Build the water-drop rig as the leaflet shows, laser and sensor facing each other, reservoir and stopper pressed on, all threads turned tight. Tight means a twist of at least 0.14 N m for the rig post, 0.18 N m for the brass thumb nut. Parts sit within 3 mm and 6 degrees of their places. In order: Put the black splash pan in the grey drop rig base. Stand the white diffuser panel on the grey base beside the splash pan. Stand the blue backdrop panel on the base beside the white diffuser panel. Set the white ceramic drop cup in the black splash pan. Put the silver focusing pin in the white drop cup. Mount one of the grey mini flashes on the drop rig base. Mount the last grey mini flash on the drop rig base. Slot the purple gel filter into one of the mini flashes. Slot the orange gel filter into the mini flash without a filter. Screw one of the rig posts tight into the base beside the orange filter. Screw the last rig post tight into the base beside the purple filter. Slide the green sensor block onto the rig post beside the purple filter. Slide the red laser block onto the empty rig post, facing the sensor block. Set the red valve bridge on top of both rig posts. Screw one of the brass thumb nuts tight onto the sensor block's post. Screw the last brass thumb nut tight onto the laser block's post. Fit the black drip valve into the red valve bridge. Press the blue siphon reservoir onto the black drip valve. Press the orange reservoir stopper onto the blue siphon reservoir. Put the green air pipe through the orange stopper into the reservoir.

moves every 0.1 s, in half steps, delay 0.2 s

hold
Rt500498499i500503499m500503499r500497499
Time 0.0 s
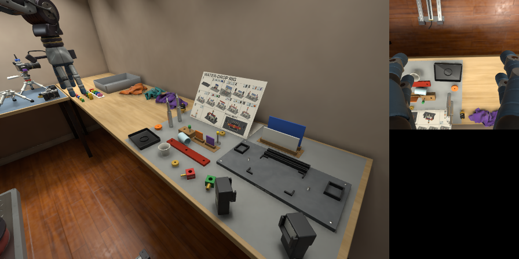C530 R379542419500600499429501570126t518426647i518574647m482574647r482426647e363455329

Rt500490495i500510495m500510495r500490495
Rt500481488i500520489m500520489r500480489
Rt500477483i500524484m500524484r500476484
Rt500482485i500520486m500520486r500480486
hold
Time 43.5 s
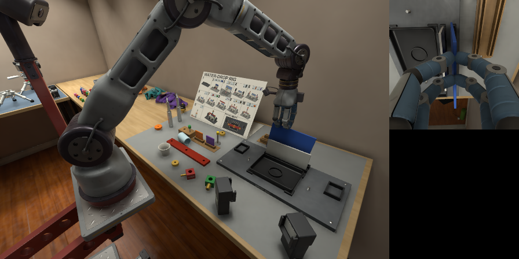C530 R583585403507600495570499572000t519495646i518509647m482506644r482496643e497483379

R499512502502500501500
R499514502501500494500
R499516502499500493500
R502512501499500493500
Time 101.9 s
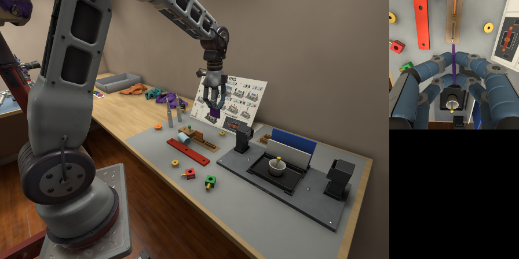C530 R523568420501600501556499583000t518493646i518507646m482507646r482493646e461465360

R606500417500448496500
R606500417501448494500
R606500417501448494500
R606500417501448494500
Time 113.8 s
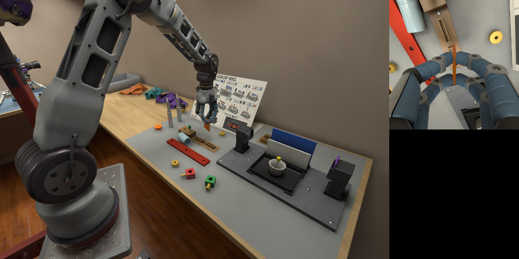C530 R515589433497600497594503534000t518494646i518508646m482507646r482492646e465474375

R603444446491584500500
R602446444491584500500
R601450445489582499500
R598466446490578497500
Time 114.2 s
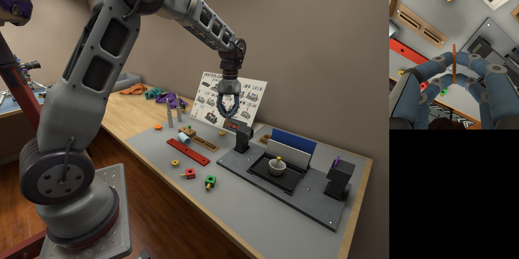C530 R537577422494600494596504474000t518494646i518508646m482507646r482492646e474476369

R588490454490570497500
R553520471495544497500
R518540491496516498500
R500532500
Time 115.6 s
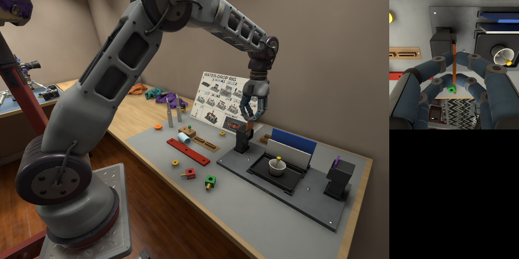C530 R554580412492599490574499432000t518494646i518508646m482507646r482492646e485484368

R496508503
R499508502
R502508501
R502506501
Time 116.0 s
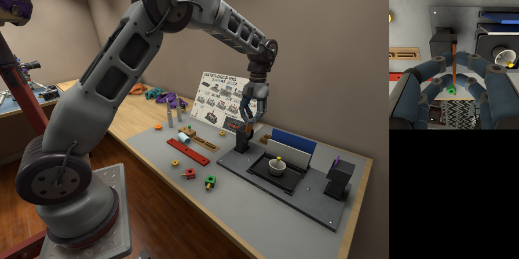C530 R554582412492599490574499432000t518494646i518508646m482507646r482492646e486484369

R501502503503500499500
R498502499508500493500
R494504495511500487500
R492506494511500487500
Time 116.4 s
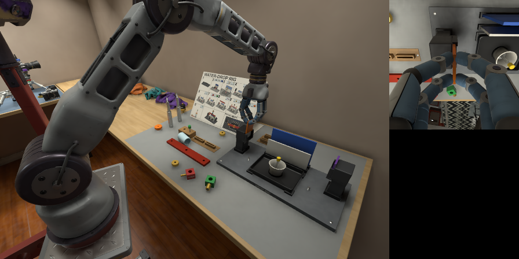C530 R554583413493599492574499432000t518494646i518508646m482507646r482492646e485484368

R497510496
R499510497502500496500
R500512500501500498500
R498510499
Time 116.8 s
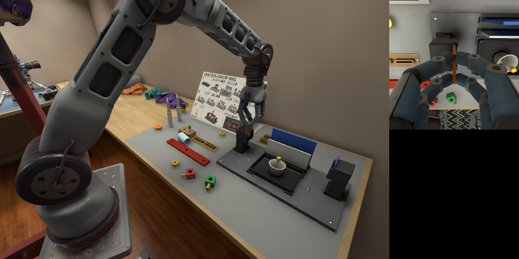C530 R553584412500600497574498432000t518494646i518508646m482507646r482492646e482480366

R500512500
R498512499501500498500
R498512499
R499512497503500499500
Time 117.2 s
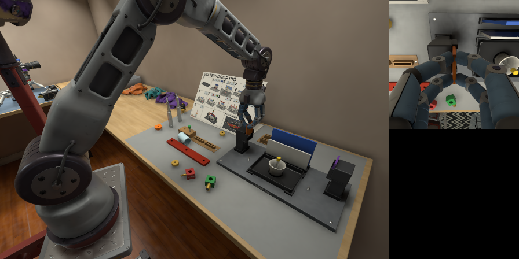C530 R553587412501600498574498432000t518494646i518508646m482507646r482492646e483480366

R501512498
R501512498501500498500
R500512500
R498508499
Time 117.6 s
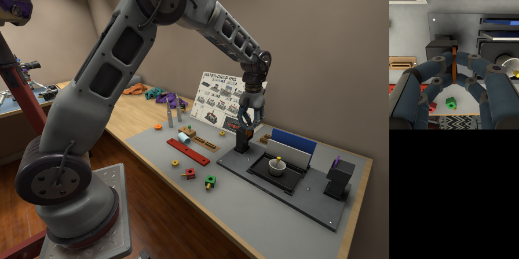C530 R553589411501600499574498432000t518494646i518508646m482507646r482492646e483481366

hold
R500500500
Rt500521488i500469481
hold
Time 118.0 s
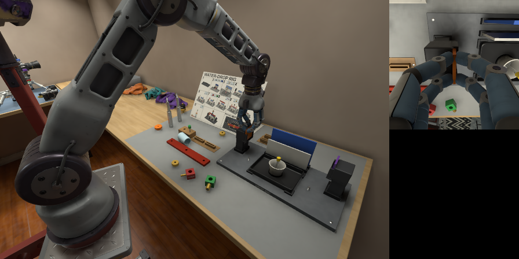C530 R553591411502600499574498432000t518494646i518508646m482507646r482492646e483481366

Rt500511495i500483492m500483492r500516492
R500498500t500501500i500499500m500499500r500501500
Rt500499500i500501500m500501500r500499500
hold
Rt500500499i500500499m500500499r500500499
Rt500499499i500500499m500500499r500500499
Rt500495499i500504499m500505499r500496499
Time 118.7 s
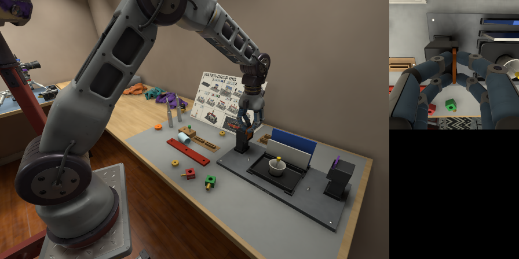C530 R553591411502600499574498432003t518491647i518511647m482509647r482490646e483481366

Rt500491500i500508500m500508500r500492500
Rt500493500i500507500
Ri500503501m500504501r500496501
Rm500501500
R500484500
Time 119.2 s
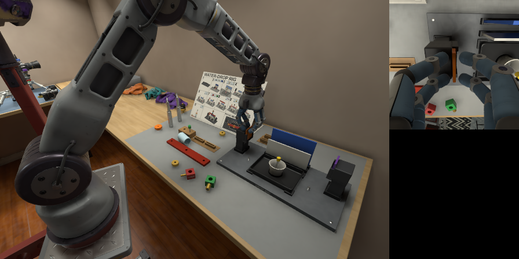C530 R553591411502600499574498432018t518483646i518517646m482516647r482483646e483481366

R500454500
R481436520500486500500t500496500i500504500m500504500r500496500
R448444555500462500500i500505500m500505500
R421462586500442500500r500496500
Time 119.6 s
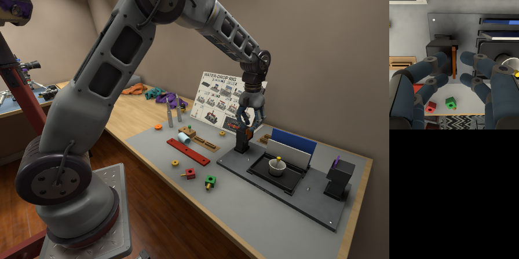C530 R553584411502600499574498433018t518483646i518517647m482516646r482483646e480478365

R409476597499434502500
R407482601497432501500
R406484603497430501500
R406484603499430502500
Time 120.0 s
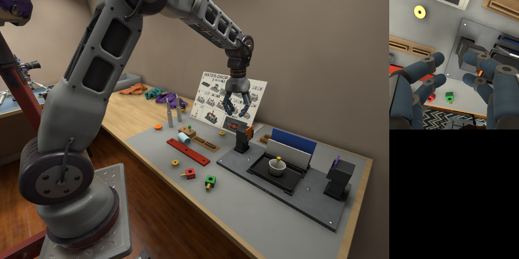C530 R536577429502600500595498469026t518479646i518521647m482521647r482479647e470475372

R406486603501432503500
R405486600499432502500
R407484601499430502500
R407484601499430502500
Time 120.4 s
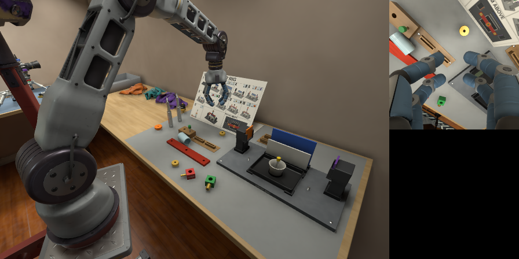C530 R517574451501600500598499519026t518479646i518521647m482521647r482479647e462476381

R407486601502432501500
R407484601502432501500
R407484601499430502500
R407486601499430502500
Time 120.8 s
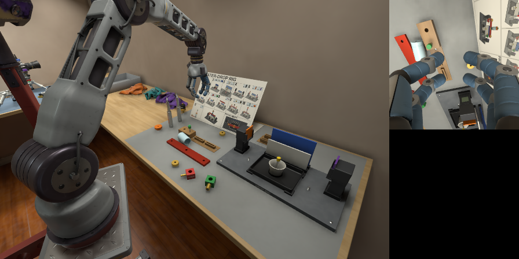C530 R497570472501600500577499564026t518479646i518521647m482521647r482479647e454481392

R405490600502432501500
R423502582502444501500
R454526551500466500500
R482532522500484500500
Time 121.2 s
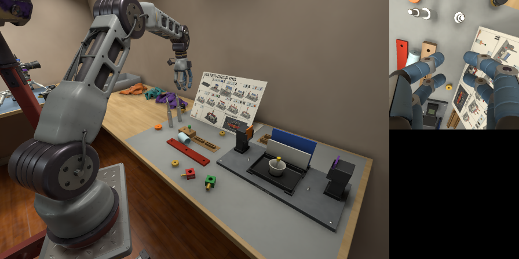C530 R477568493501600500536500593026t518479646i518521647m482521647r482479647e447492405

R494520508
hold
R500502500
hold
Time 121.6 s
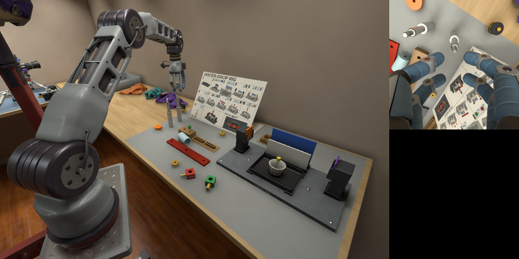C530 R473573498501600500526500597026t518479646i518521647m482521647r482479647e446495408

hold
R500518500
R500536500
R500548500499500502500
R500546500
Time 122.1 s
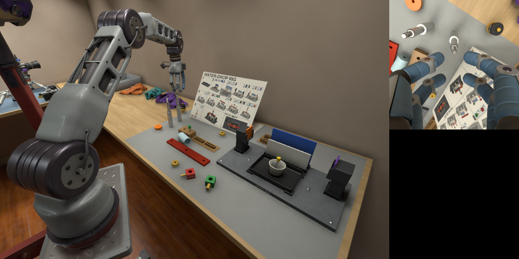C530 R473575498501600500526500597026t518479646i518521647m482521647r482479647e447496409

R500548500
R500540500t500501500i500498500m500498500r500502500
R500526500t500504501i500494500m500495500r500505500
R500514500
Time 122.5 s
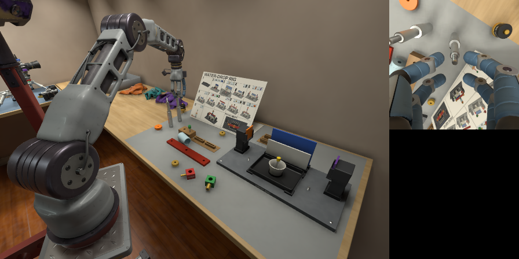C530 R473585498500600499526501597026t518479646i518521647m482521647r482479647e447498410

Rt500504500i500494500m500495500r500505500
Rt500506500i500494500m500495500r500505500
Rt500506500i500494500m500495500r500505500
Rt500505500i500494500m500495500r500505500
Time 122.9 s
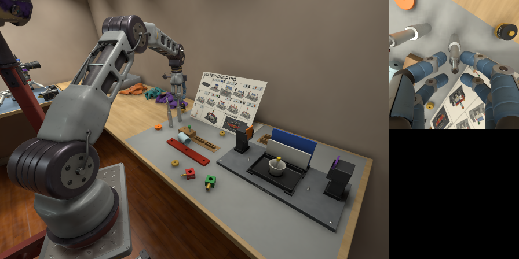C530 R473588498500600499526501597016t518483647i518516647m482516647r482484647e447499411

Rt500500499i500499499m500495500r500505500
Rm500495500r500505500
Rm500495500r500505500
Rm500495500r500505500
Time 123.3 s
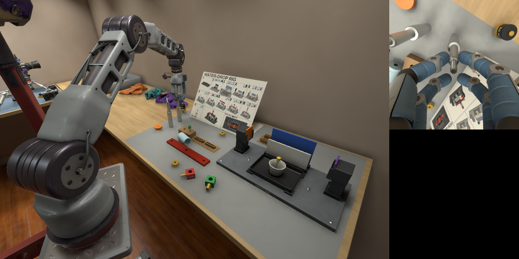C530 R473588498500600499526501597012t518486647i518514648m482511647r482490647e447499410

Rt500504499i500493498m500495498r500505498
Rt500513495i500481492m500484491r500516491
Rt500520490i500470484m500474483r500526483
Rt500522488i500468481m500472481r500528481
Rt500522489i500469482m500472482r500528482
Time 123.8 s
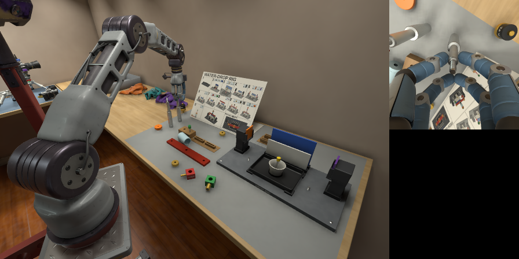C530 R473588498500600499526501597010t518487646i518512646m482506646r482495646e447499411

hold
R500498500
R500496500t500516493i500476488m500480489r500520489
Rt500509497i500485494m500488495r500512495
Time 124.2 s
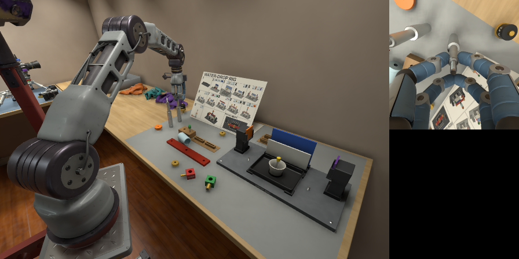C530 R473588498500600499526501597008t518488646i518512646m482505645r482495645e447499411

hold
Rt500510496m500488494r500512494
hold
hold
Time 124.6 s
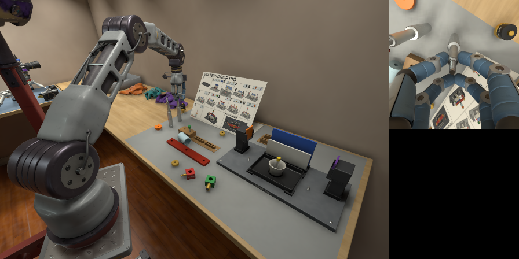C530 R473587498500600499526501597010t518486647i518512647m482506646r482494646e447499410

hold
hold
hold
hold
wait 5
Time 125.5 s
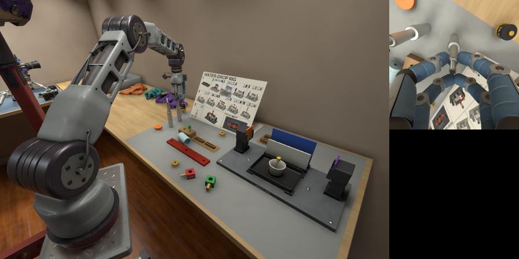C530 R473587498500600499526501597010t518486647i518512647m482506646r482495646e447499410

R500472500
R500438500
R500402500
R501382498t500512495i500483493m500486493r500514493
R504370491500496500500t500514494i500480491m500483491r500517491
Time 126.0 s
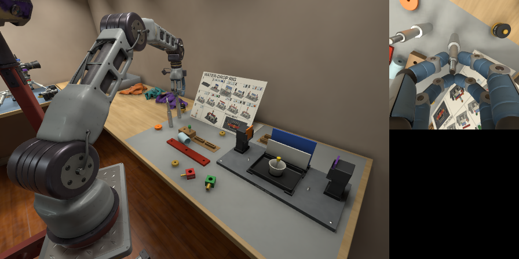C530 R473576498500600500526500597010t518487647i518512647m482506646r482495646e447496409

R513374479500488500500t500517493i500477489m500480489r500520489
R534400454498472499500t500519491i500474487m500477487r500523487
R558426428498456499500t500520489i500471484m500474484r500526484
R574456410500446500500t500522488i500468482m500472482r500528482
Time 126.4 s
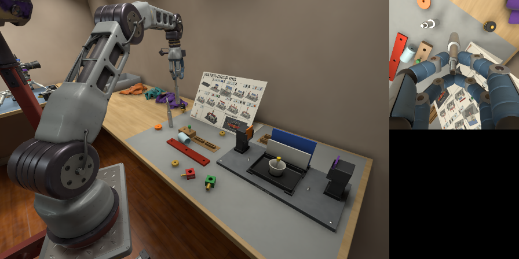C530 R476551493500600500516500599009t519487647i518512647m482505645r482495645e447489403

R581478402500440500500
R582490398500436500500
R582490398498434499500
R581488397498436499500
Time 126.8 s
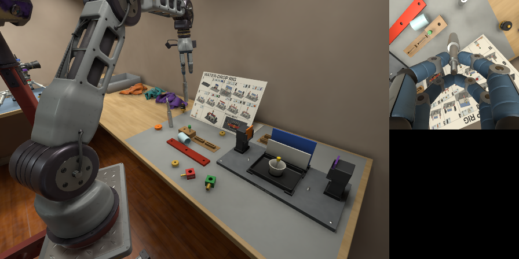C530 R493545473500600500474500597008t519488646i518512647m482505645r482495645e452477388

R580490399498436499500
R581490400500436500500
R581490400498436499500
R582488398498436499500
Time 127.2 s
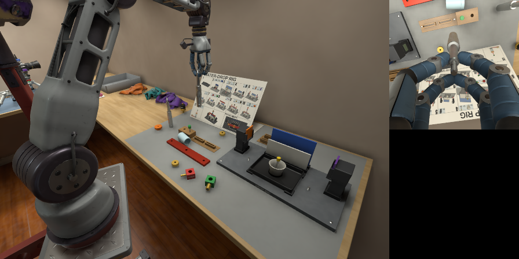C530 R510543452500600500433500574008t519488646i518512647m482505645r482495645e456470374

R581488397498434499500
R582488398499434497500
R581490400499436497500
R581494400498438499500
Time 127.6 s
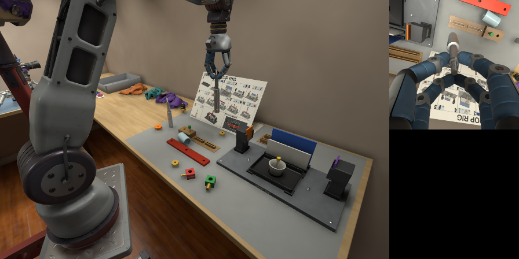C530 R527541430500600500407500536008t519488646i518512647m482505645r482495645e460466364

R578504403498438499500
R571526412498444499500
R560548425498452499500
R545576446498464499500
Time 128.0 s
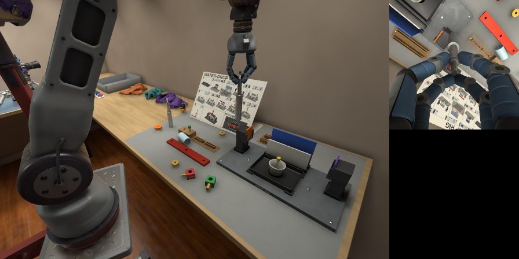C530 R543542410500600500400500493008t519488646i518512647m482505645r482495645e466466356

R529594465498476499500
R515608483500488500500
R508606493501494498500
R504590497
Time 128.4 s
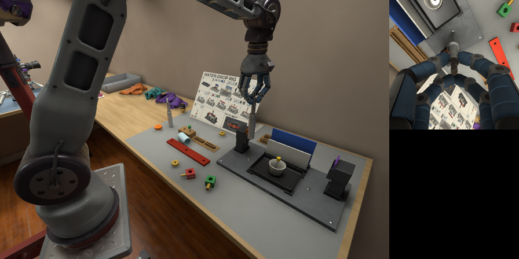C530 R550561402499600500403499474008t519488646i518512647m482505645r482495645e473469356

R500568500
R500542500
R499522502
R500508500
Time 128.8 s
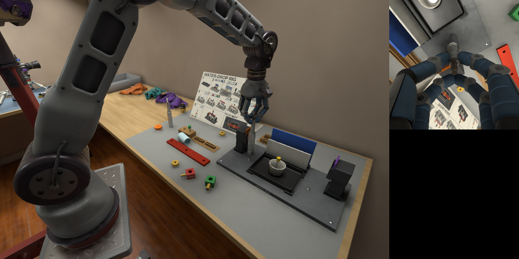C530 R551576401500600500404500473008t519488646i518512647m482505645r482495645e477472358

hold
hold
hold
hold
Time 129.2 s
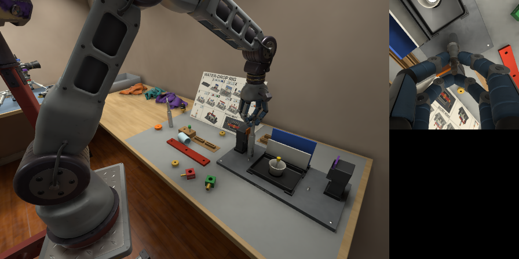C530 R551578401500600500404500473008t519488646i518512647m482505645r482495645e477473358

R498502499
R496504500
R494506499
R495504497
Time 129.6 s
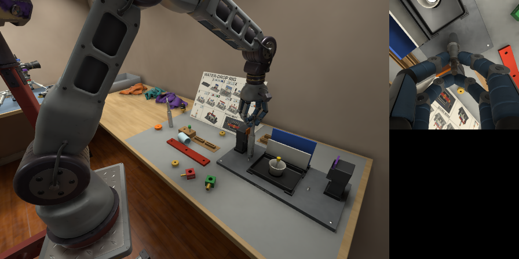C530 R550578401500600500404500473008t519488646i518512647m482505645r482495645e477473358

R496504498
R498506499
R500508500
R503510499
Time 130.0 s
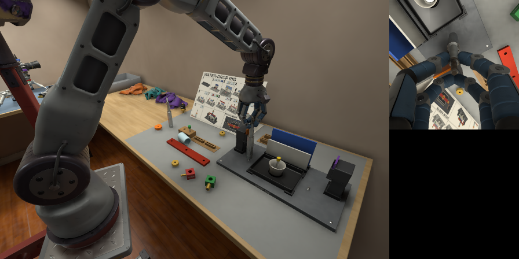C530 R549579401500600500404500473008t519488646i518512647m482505645r482495645e477473358

R503510499
R503512499
R503510499
hold
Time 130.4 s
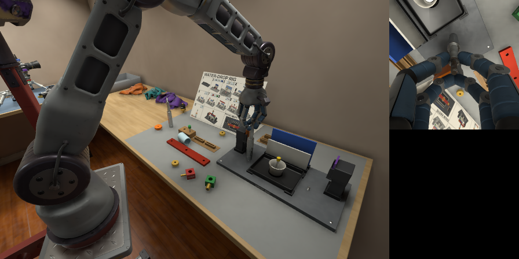C530 R550582401500600500404500473008t519488646i518512647m482505645r482495645e478473358

hold
R509500500500550500500
R517498502499600502500
R519498498501624503500
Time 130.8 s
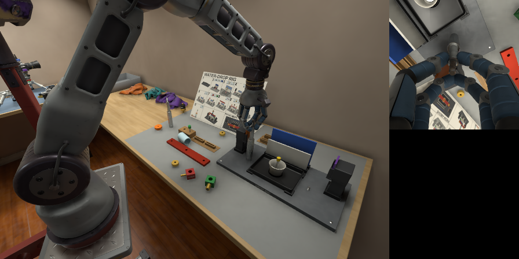C530 R551582401500600500401500485008t518487646i518511646m482505645r482495645e479474359

R519498494502626501500
R517498488500624500500
R514498485500624500500
R510498480500624500500
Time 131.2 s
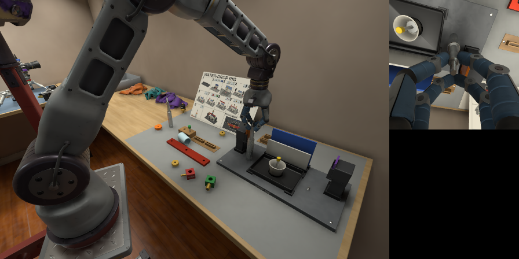C530 R554582400500600500427500568008t518488646i518512647m482505645r482495645e481476359

R506498479500624500500
R502498479500624500500
R497498479500624500500
R493498479502624501500
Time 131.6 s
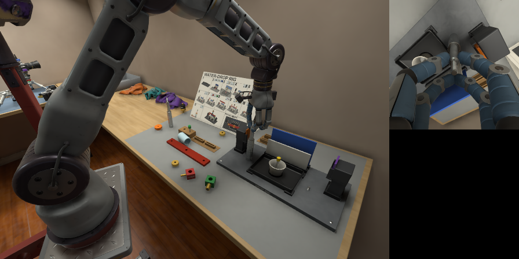C530 R556582397500600500508500600008t518488646i518512647m482505645r482495645e481475357

R487498480502624501500
R484498483501624503500
R482498487499624502500t500520490i500467481
R480498490499622502500
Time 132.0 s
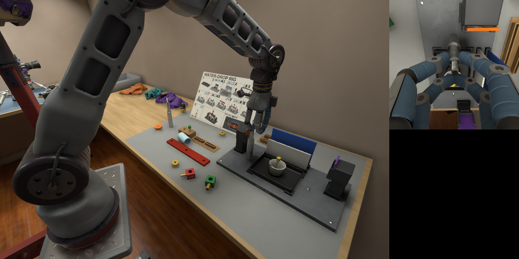C530 R554582393500600501583499556008t519489646i518513647m482505645r482495645e480473355

R478498496502622501500
R478498500502624501500
R480498504501624503500
R482498509501624503500
